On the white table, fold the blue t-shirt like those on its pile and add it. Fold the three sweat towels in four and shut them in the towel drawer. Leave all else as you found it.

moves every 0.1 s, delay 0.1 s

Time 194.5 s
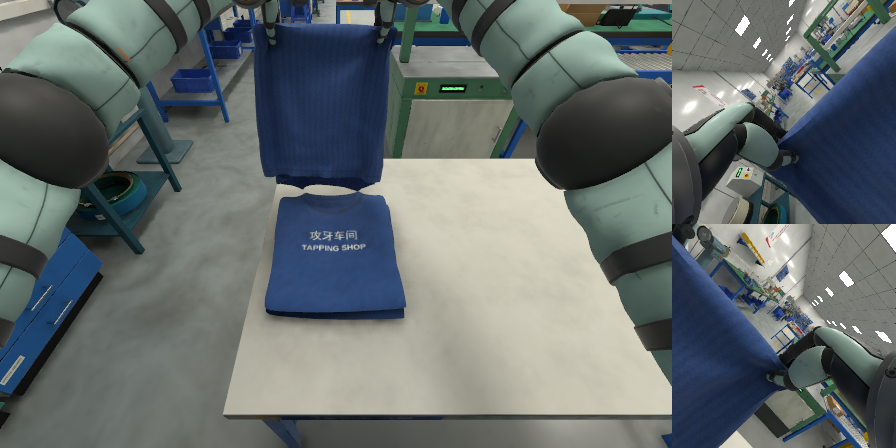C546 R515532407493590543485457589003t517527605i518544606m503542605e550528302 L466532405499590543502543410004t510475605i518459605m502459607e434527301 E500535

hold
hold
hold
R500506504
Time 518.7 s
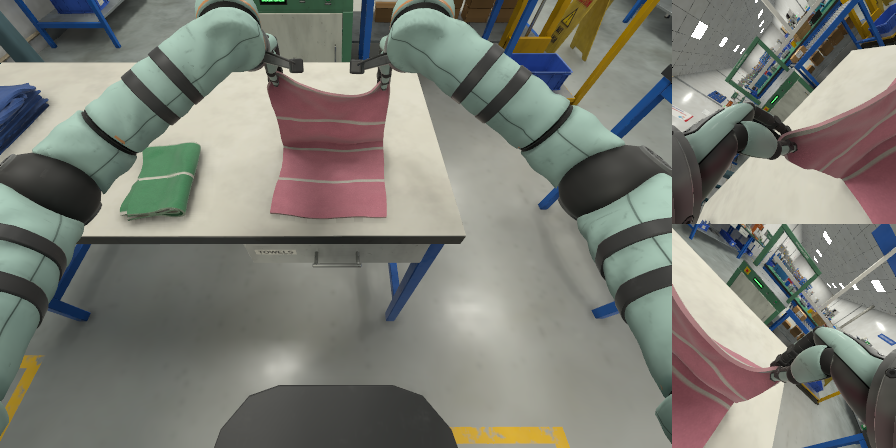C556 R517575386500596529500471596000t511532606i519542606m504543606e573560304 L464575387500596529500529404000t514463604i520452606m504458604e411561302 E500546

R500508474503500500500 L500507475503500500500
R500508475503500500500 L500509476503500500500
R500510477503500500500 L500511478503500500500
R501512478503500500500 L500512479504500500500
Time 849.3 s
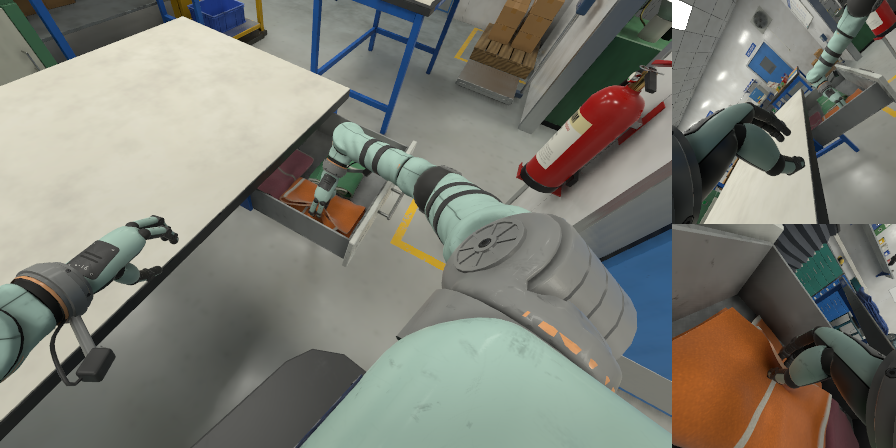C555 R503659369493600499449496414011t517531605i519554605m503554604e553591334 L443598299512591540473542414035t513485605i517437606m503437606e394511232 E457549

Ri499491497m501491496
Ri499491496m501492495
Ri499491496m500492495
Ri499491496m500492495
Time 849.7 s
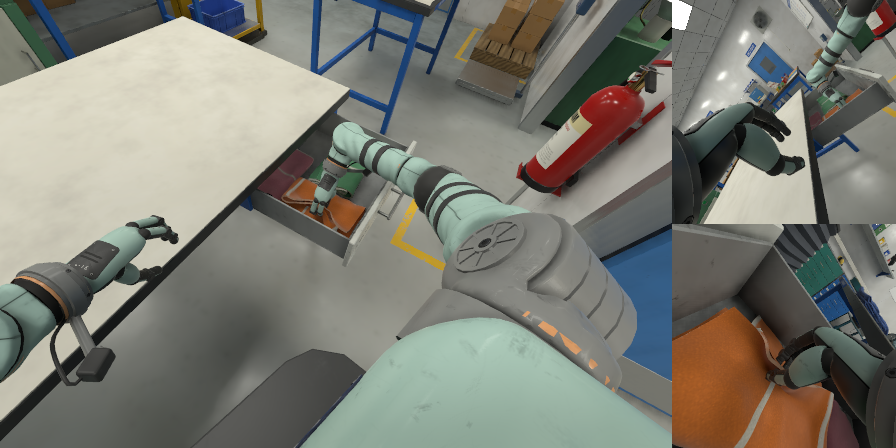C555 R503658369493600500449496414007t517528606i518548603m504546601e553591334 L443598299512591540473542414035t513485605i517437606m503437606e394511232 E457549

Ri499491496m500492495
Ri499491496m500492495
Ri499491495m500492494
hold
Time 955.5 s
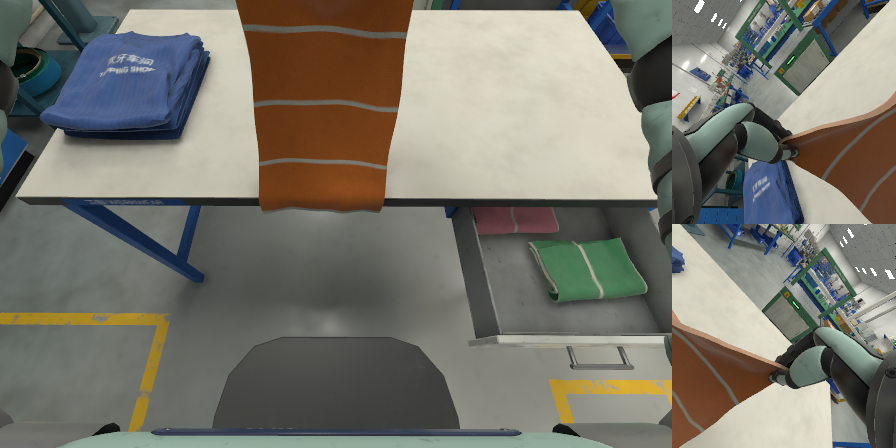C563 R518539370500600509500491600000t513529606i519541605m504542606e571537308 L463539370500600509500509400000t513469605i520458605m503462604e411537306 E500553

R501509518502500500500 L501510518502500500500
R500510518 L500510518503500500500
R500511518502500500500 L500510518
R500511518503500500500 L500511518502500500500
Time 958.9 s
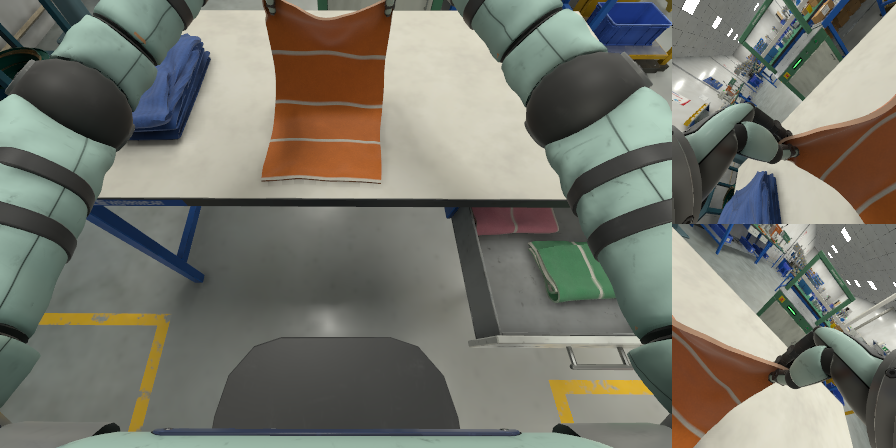C562 R518571405500598520500480598000t513529606i519541605m504542606e556549310 L464571405500598521500521402000t513469605i520458605m503462604e428550309 E500553

R499498488 L499499489501500500500
R499500484502500500500 L498500484502500500500
R499501480502500500500 L498501481502500500500
R499503477502500500500 L498502479502500500500
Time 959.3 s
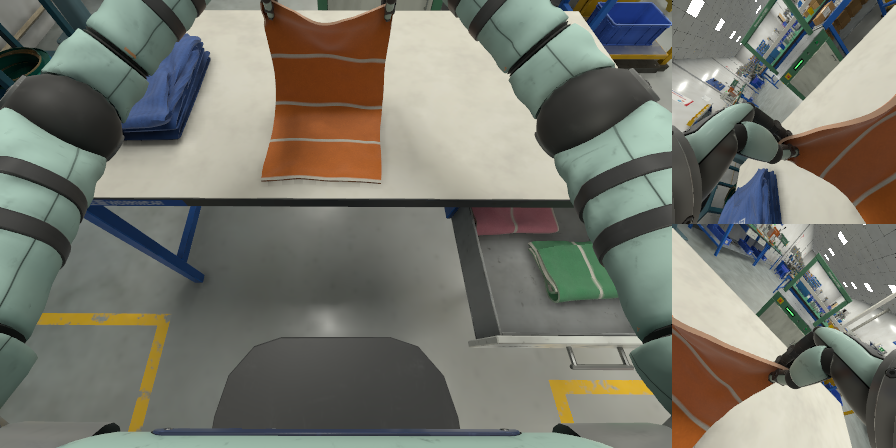C563 R518572400500597523500477597000t513529606i519541605m504542606e560552309 L463572401500597523500523403000t513469605i520458605m503462604e423553308 E500553

R499504476502500500500 L497504478502500499500
R499505476503500500500 L498506478503500499500
R498507477503500500500e515513494 L498507478503500500500
R499509478503500500500e514512494 L498509479503500500500e483511492
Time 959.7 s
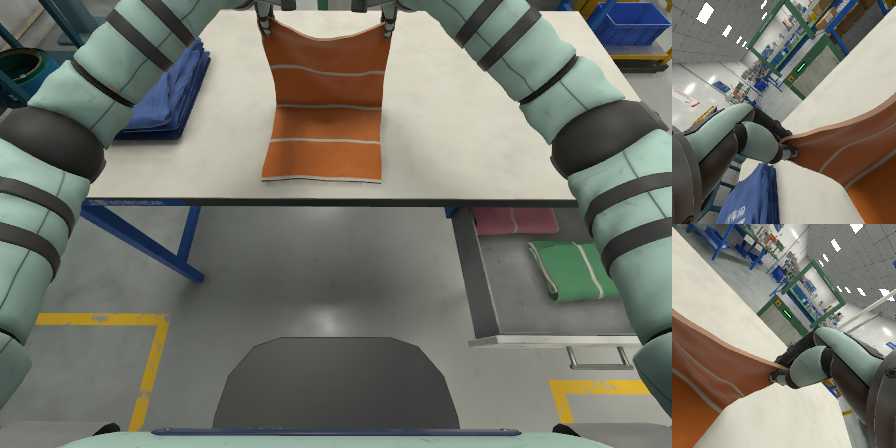C562 R517574390500596528500472596000t513529606i519541605m504542606e569559307 L462574392500596528500528404000t513469605i520458605m503462605e414560305 E500553

R499511478504500500500 L499511480504500500500
R498513478504500500500 L499513480504501500500
R499513479504500500500 L498513480504501500500
R499513480504500500500 L499513480504500500500
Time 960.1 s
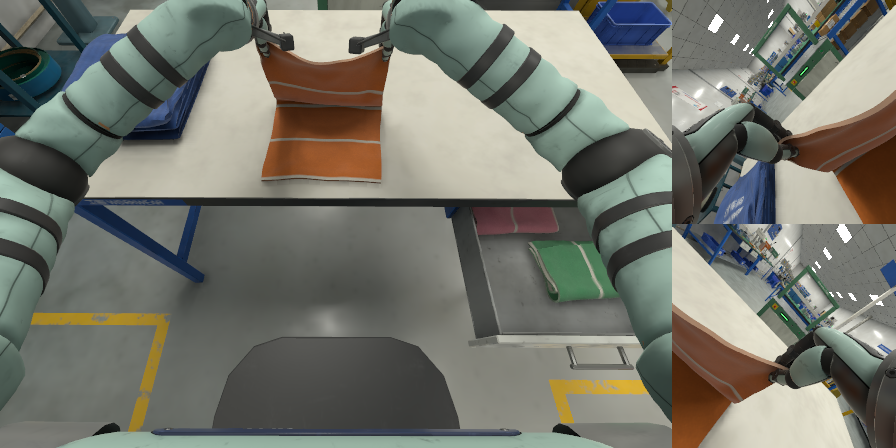C563 R517580381500594534500466594000t513529605i519541605m504542606e575566304 L461580383500594534500534406000t513469605i520458605m503462605e406566301 E500553

R498514480505500500500 L499514481504500500500
R499514480505500500500 L499515481505500500500
R499514480505500500500 L498515482505500500500
R499515481505500500500 L498515482505500500500
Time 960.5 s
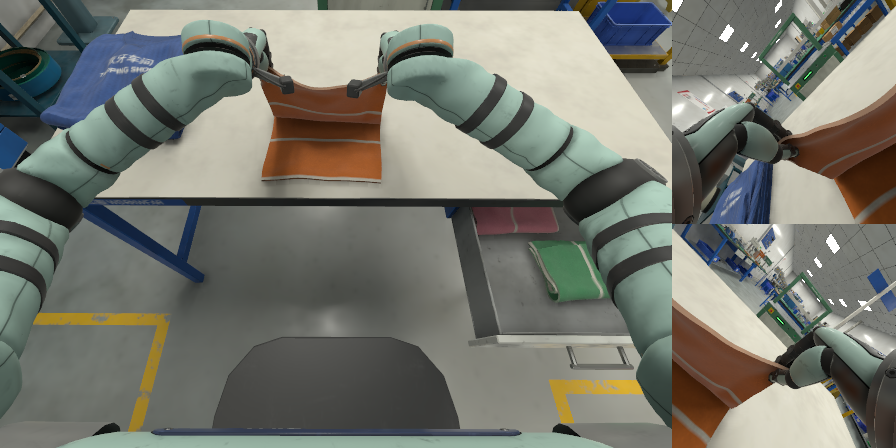C562 R516586373500591541500459591000t513529605i519541605m504542606e580574299 L461586375500591541500541409000t513469605i520458605m503462605e401573295 E500553

R499516482505500500500e506513490 L499515482505500500500
R499516482505500500500e506512490 L499515482505500500500
R499516481505500500500e505514490 L499515482505500500500
R499516482505500500500e504515489 L500516482505500500500
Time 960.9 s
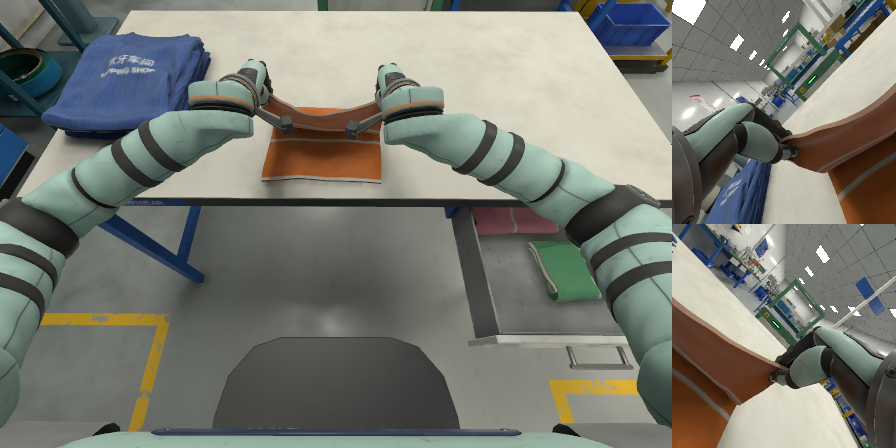C562 R516594366500588548500452588000t513530605i519541605m504542606e583580295 L460594368501588548500548412000t513469605i520458605m503462605e397581289 E500553

R499516483505500500500e503514489 L500516483506500500500
R499515484505500500500e502513490 L499515484505500500500
R499513486505500500500e502511491 L499513486504500500500
R499510489 L500510489503500501500
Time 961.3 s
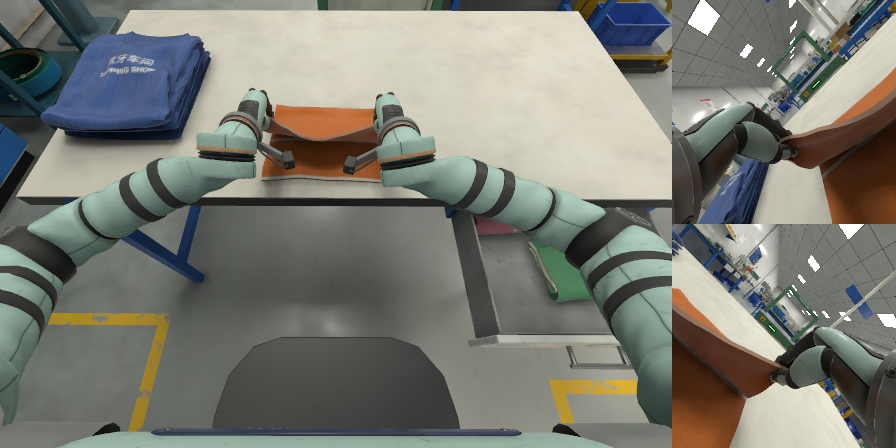C562 R515601359500584555500445584000t513530605i519541605m504542606e585587289 L460601361501584555500555416000t513469605i520458605m503462605e394587283 E500553

R500507492502500500500 L500507492502500501500
R500503495 L500503496
hold
L500498499
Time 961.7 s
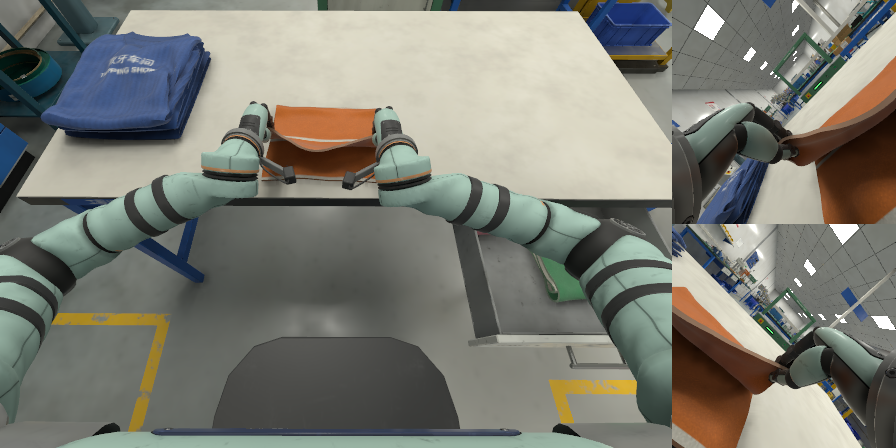C562 R515604356500582557500443582000t513530605i519541605m504542606e585590287 L460604359500582557499557418000t513469605i520458605m503462605e393590280 E500553

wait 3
R501498500 L500499500
R501499501
R500499500
hold
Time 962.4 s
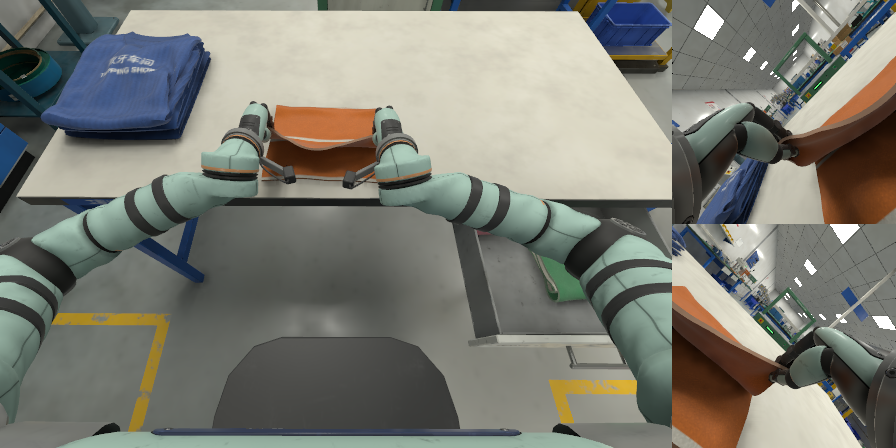C562 R515604357500582557500443582000t513530605i519541605m504542606e586590287 L460604359500582557499557418000t513469605i520458605m503462605e393590280 E500553

hold
R500500497501500500500 L500500497501500500500
R500503494502500500500 L500503494502500500500
R500506491502500500500 L500506491503500500500e498503495
R500508489503500500500 L499508489503500500500
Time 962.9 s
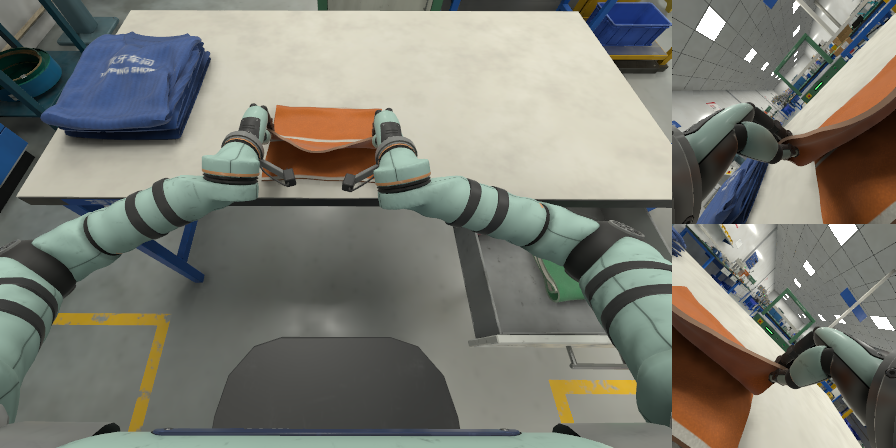C562 R515605356500581558500442581000t513530605i519541605m504542606e586591286 L460605358500581558499558419000t513469605i520458605m503462605e393591279 E500553

R500510487504500500500 L499510488503500500500
R500511486504500500500 L500511487503500500500
R500512486503500500500 L500512487504500500500
R501512487503500500500e502506493 L499512487504500500500
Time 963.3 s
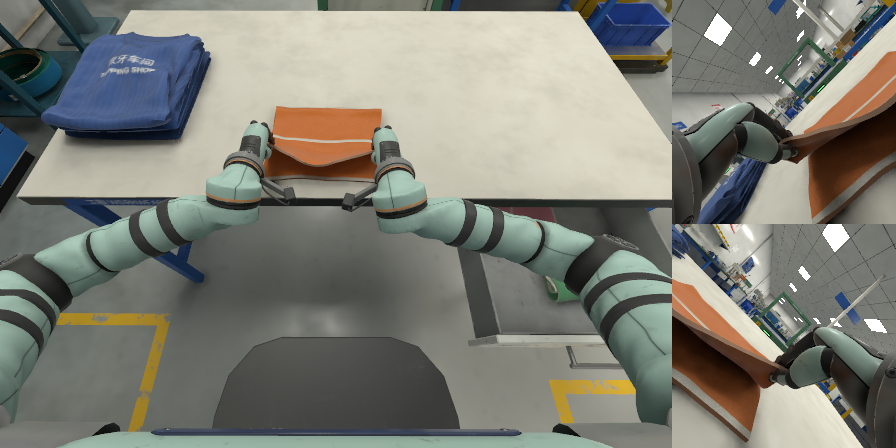C562 R515610351500578562500438578000t513530605i519541605m504542606e586595282 L459610353500579562500562421000t513469605i520458605m503462605e392593274 E500553

R500512488503500500500e502505494 L499511489503500500500
R500510490503500500500e500505494 L499510490503500500500
R500507492502500500500e500504495 L499508492
R500505494502500500500e500503497 L500505494502500500500
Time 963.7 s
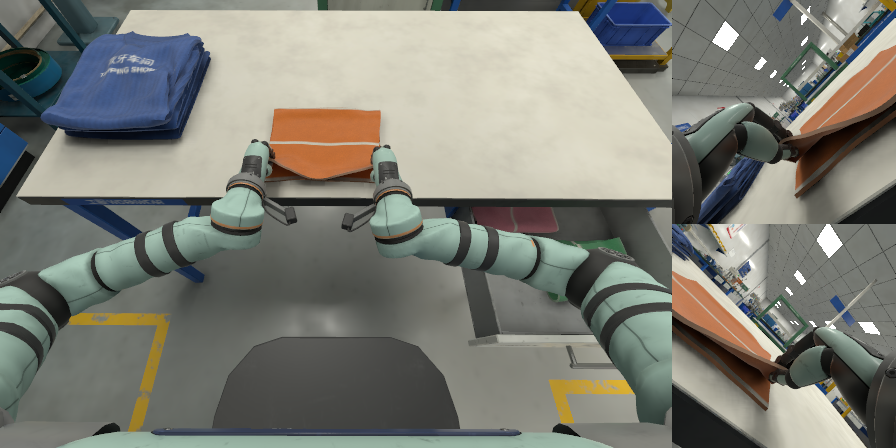C562 R515615346500575566500434575000t513530605i519541605m504542606e587597279 L459615349500575566500566425000t513469605i520458605m503462605e391597269 E500553

R500502496
hold
hold
L500499499
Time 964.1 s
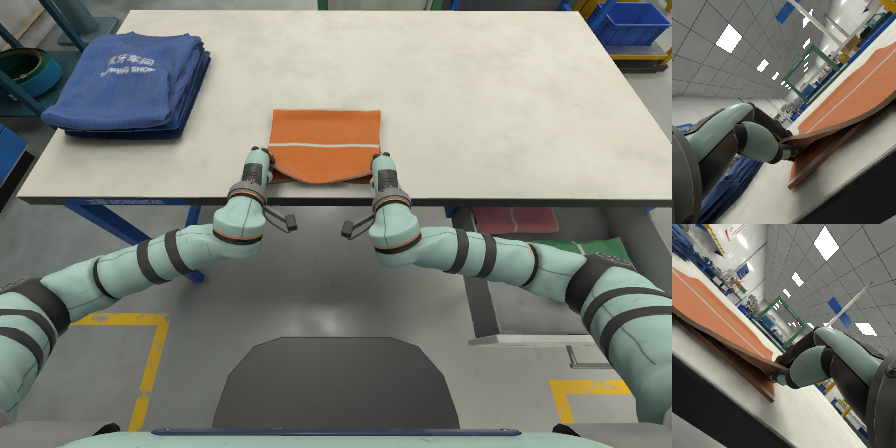C562 R515617344500574567500433574000t513530605i519541605m504542606e587598277 L459617347500574567500567426000t513469605i520458605m503461605e391598268 E500553

Li496514494
Rt501514495i498496498m500500498 Lt501487495i498506497m500497499
R501499500t500497499i500513502m500509499 L500498499499499500500t500505499i499489502m500488501
R501498500500501500500t500485499i501522500m500520500 L500498500t499517499i499479500m500477502
R500497501t501483499i500523500m500522499 L500497501t500520500i498478500m501475501
R500496501i499517499m500516500 L500496501t500516500i498484499m501483500
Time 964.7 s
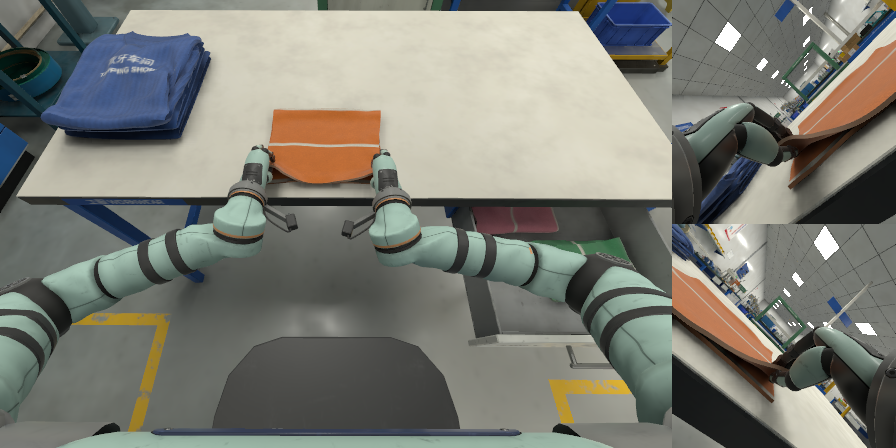C562 R515617345500574567500433574010t512527605i518549607m504550605e587598277 L459617348500575566500566425009t513472604i519450607m503451605e391598268 E500553

R500496501t500493500i499509499 L500496501t500507500i499492499
R500497501m500502500 L500497501i500498499m500498499
R500497501 L500497501
R500496501 L501497501
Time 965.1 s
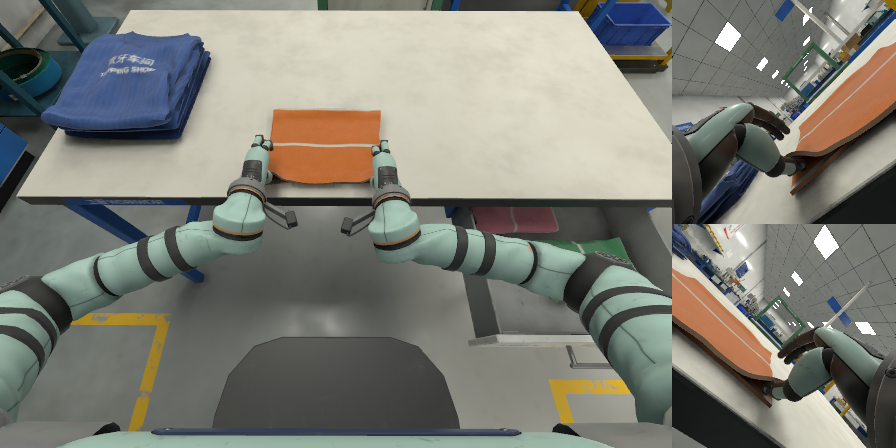C562 R515616345501574567501433574040t513513605i518565606m504566605e587598278 L459616349500575566500566425040t513487605i518435605m504434605e391598269 E500553

R500496501 L501497501
R500497501 L500496501
R500497501 L500496501
R500496501 L500496501
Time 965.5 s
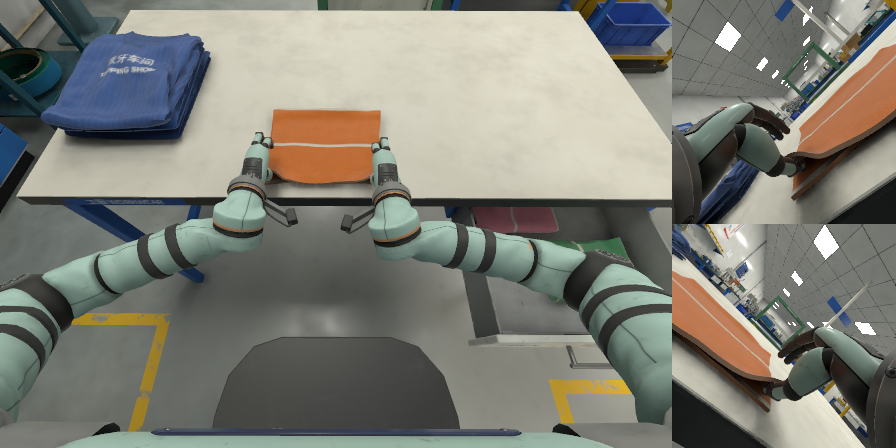C562 R515615346501574567501433574041t513513605i518566606m504566605e587598278 L459615349500575566500566425040t513487605i518435605m504434605e391597269 E500553

hold
R501498497 L500497496e498497501
R501498493 L500498492
R500498491 L500498491
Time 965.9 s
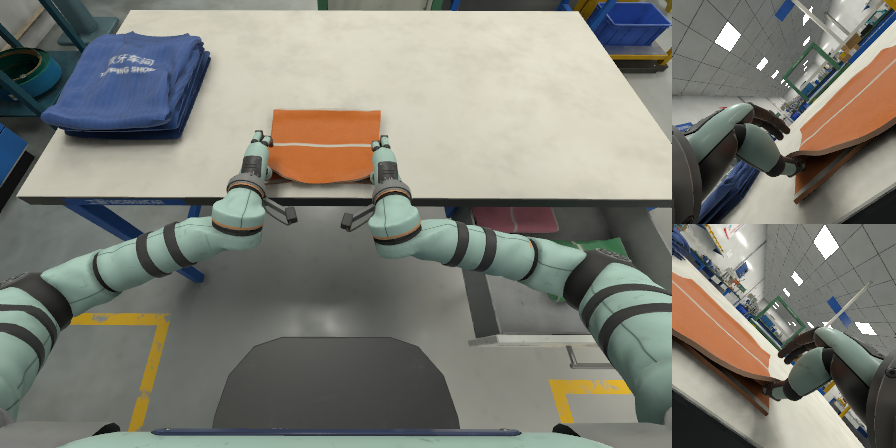C562 R515615346501574567501433574041t513513605i518566606m504566605e587598278 L459615349500575566500566425040t513487605i518435605m504434605e391597270 E500553

R500499491 L501499490
R500499491 L500499490
R500499491 L500499491
R500499491 L500499491
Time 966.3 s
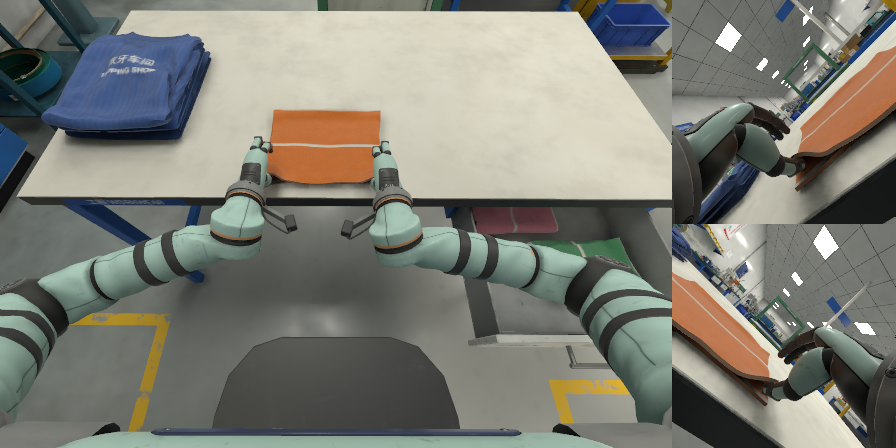C562 R515615343500574567501433574041t513513605i518566606m504566605e587599277 L459615346500575566500566425040t513487605i518435605m504434605e390598268 E500553

R500499491e502499500 L500499490
R500498491e502499500 L500498491
R500498492e501502497 L501498491
R500499492 L500499490
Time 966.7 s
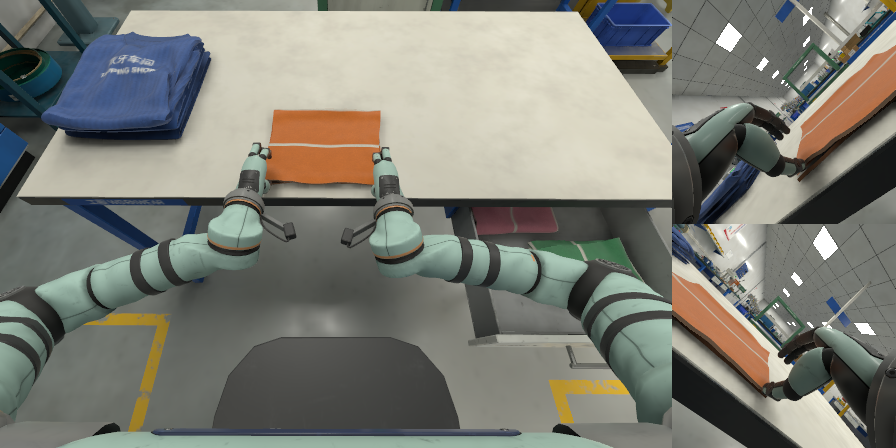C562 R515615339500574567501433574041t513513605i518566606m504566605e588600275 L459615342500575566500566425040t513487605i518435605m504434605e390599265 E500553

R501499491 L500499490
R500499491 L501499491
R500499492 L501499492
R500499495 L500499495e498498500
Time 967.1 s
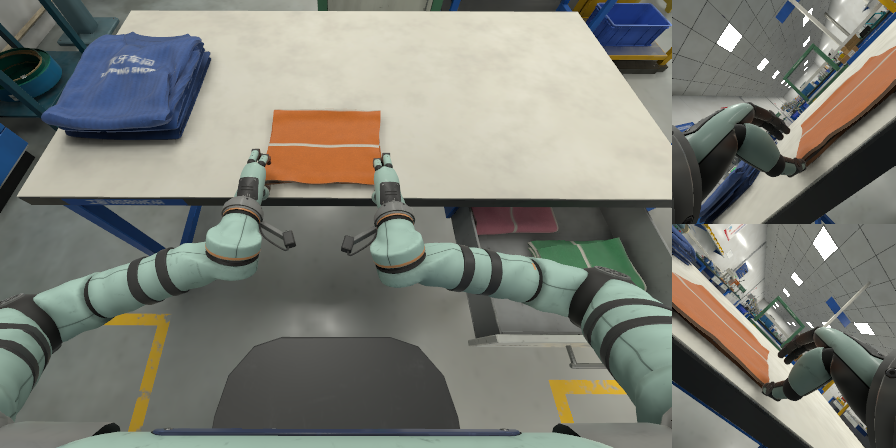C562 R515615336501574567501433574041t513513605i518566606m504566605e588601273 L459615338500575566500566425040t513487605i518435605m504434605e389600263 E500553

hold
L500498499
hold
R500497499499499500500
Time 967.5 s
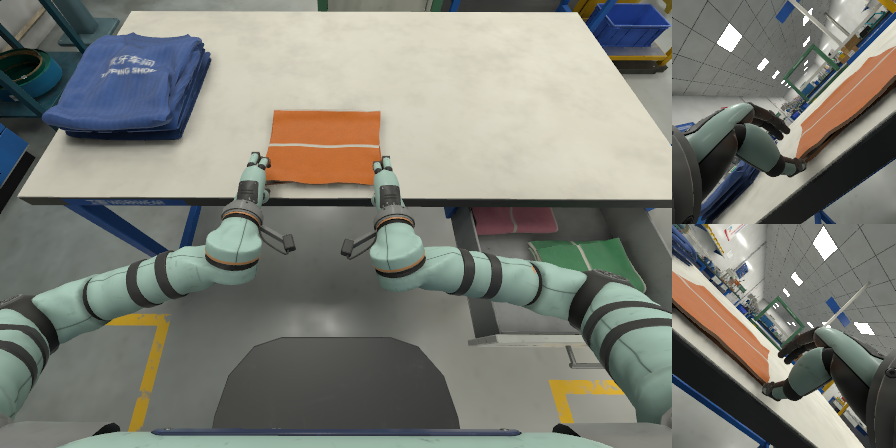C562 R515615335501574567501433574041t513513605i518566606m504566605e588602273 L459615337500575566500566425040t513487605i518435605m504434605e389600263 E500553

R501495499498498499500 L500495499498501500500
R502493500497496499500 L501491499496502500500
R502489500494494499500 L501487499493502501500
R503485500492492499500 L502484500490502501500
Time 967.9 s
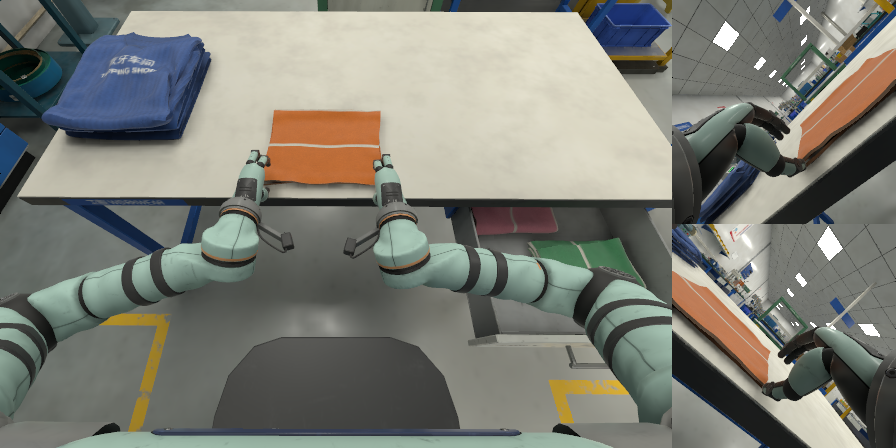C562 R515613335498577564496436577041t513513605i518566606m504566605e591599274 L459613337501578563499563422040t513487605i518435605m504434605e388598264 E500553

R506483501491490499500e520473512 L503482500489503500500
R508483501490489499500e523467513 L504481500488504500500
R508483500489488499500 L504480500487504501500
R509483500490488499500 L505481500488503501500e505489521
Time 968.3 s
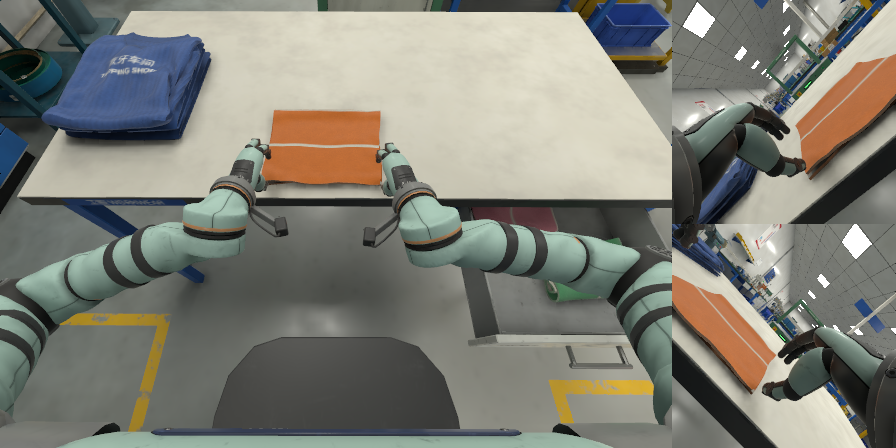C562 R517608335492584553485446583041t513513605i518566606m504566605e598589278 L460607337503586550495550414040t513487605i518435605m504434605e388595269 E500553

R513483499491488498500 L508482500489503501500e508490521
R516484497491487497500 L510482501490504501500
R520484496492487496500 L513482502490504501500
R523485495492487496500 L514483502490503502500
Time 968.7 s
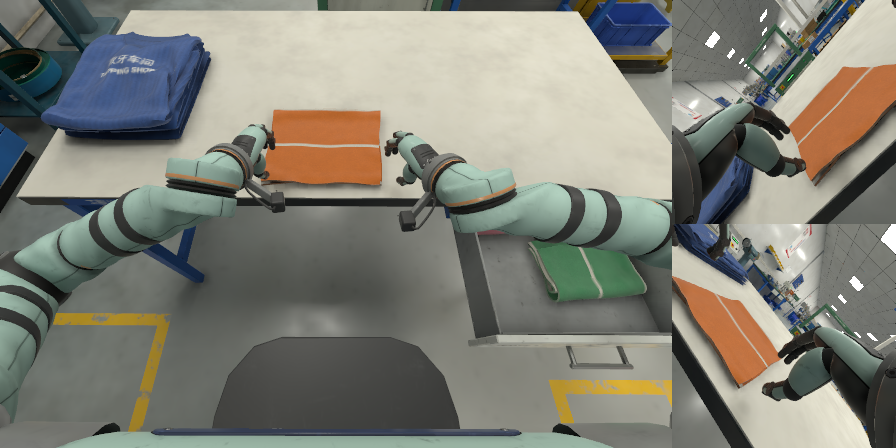C562 R522601334486592538467460585041t513513605i518566606m504566605e609572279 L463599336504594534489535407040t513487605i518435605m504434605e392591277 E500553

R524486495492488497500 L515485501491503502500
R523488495493490498500 L515487501492503501500
R518490496495492498500 L512489501494502500500
R513493497497494498500 L508492501496501500500
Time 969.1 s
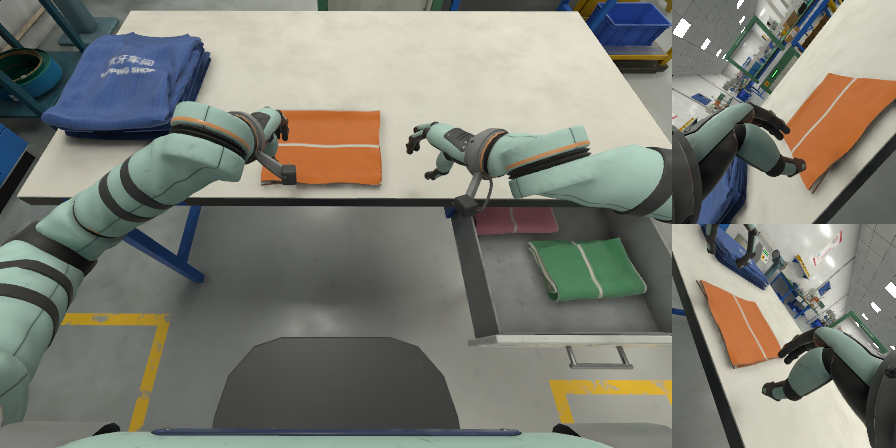C562 R532596332485596525450471582041t513513605i518566606m504566605e618553272 L470593337503598521484521404040t513487605i518435605m504434605e400587287 E500553

R507496498498497499500 L504495500
R502498499499499500500
L499499499500500500500
R499498499 L499499499
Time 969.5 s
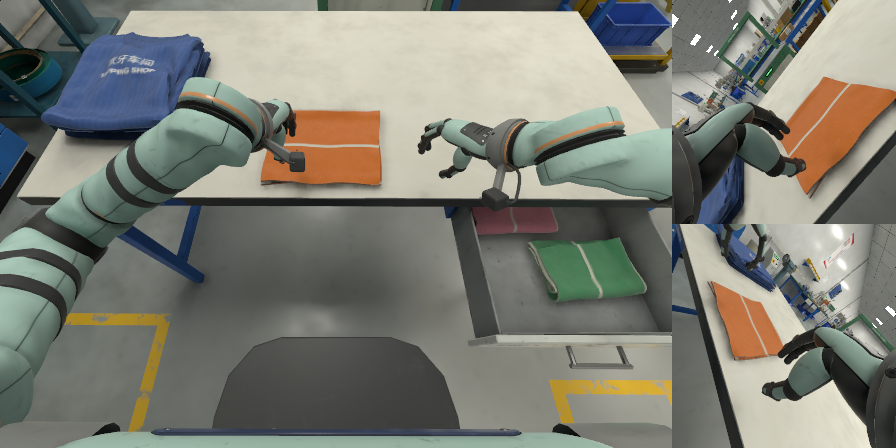C562 R536594331485597521445474579041t513513605i518566606m504566605e620548269 L472592338503599517483517403040t513487605i518435605m504434605e402586290 E500553

hold
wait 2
R498499499
hold
hold
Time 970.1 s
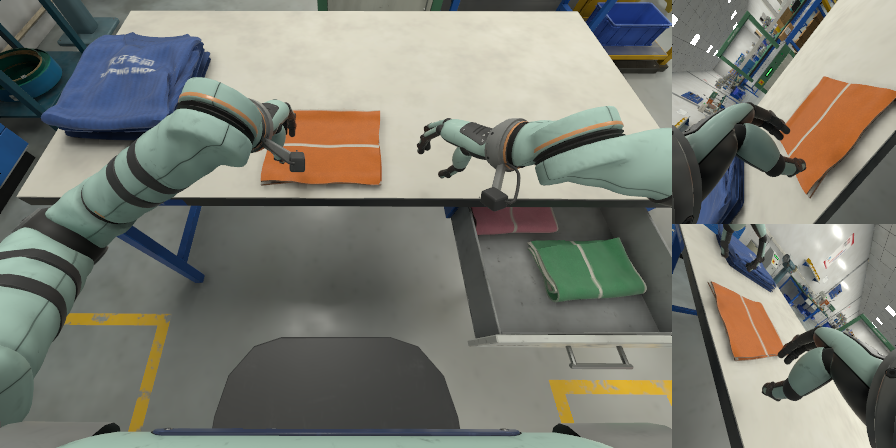C562 R536594331485597521445475580041t513513605i518566606m504566605e620548269 L472592338503599517483517403040t513487605i518435605m504434605e402586290 E500553

hold
B503500500
B513500500
R500499500 B526499500
B538499499
